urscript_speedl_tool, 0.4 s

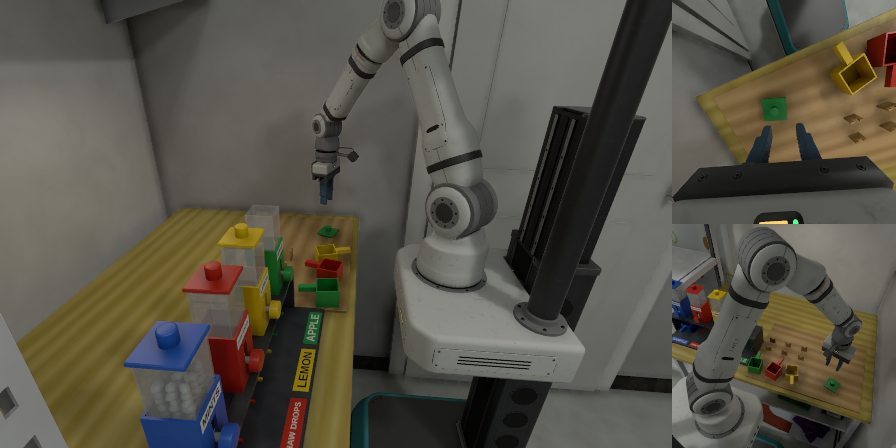R -20 402 1020, 1 100 -1, -37 -1 -93, 34. Base. Camera 549, 1 43 90, 100 -2 0

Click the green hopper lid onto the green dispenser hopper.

speedl(in_tool([-0.008, -0.039, 0.151, -0.01, -0.01, 0.02]), a=5)
rq_move(177)
set_base([0.000, 0.000, 0.000])
